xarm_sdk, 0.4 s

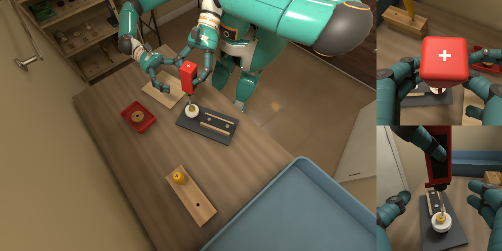R 464 -71 211, 8 98 -18, 100 -9 0, 79, tips 0 -49 145, 12 47 147, -12 48 147. L 465 0 260, 71 3 -70, 4 -100 1, 36, tips 0 31 145, 12 -22 146, -12 -22 147. Base. Camera 772 230 675, -34 -30 -89, -55 83 -7
right.set_servo_cartesian([463.7, -70.5, 210.8, 179.0, -79.7, 86.1])
right.set_gripper_position(535)
right.move_thumb(0.0, -48.9, 145.3)
right.move_index(11.5, 47.4, 146.5)
right.move_middle(-11.5, 47.7, 146.7)
left.set_servo_cartesian([465.5, -0.2, 259.9, 179.4, -45.4, 2.9])
left.set_gripper_position(241)
left.move_thumb(0.0, 30.5, 145.1)
left.move_index(11.5, -22.5, 146.3)
left.move_middle(-11.5, -22.2, 146.8)
base.move(0.0, 0.0, 0.0)

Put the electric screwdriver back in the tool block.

right.set_servo_cartesian([460.2, -81.1, 212.1, 179.6, -79.7, 85.5])
right.set_gripper_position(533)
right.move_thumb(0.0, -48.2, 145.9)
right.move_index(11.5, 47.1, 146.5)
right.move_middle(-11.5, 47.7, 147.1)
left.set_servo_cartesian([470.6, 6.1, 270.5, 179.3, -45.4, 2.2])
left.set_gripper_position(141)
left.move_thumb(0.0, 3.2, 134.8)
left.move_index(11.5, -3.0, 139.3)
left.move_middle(-11.5, -3.0, 139.7)
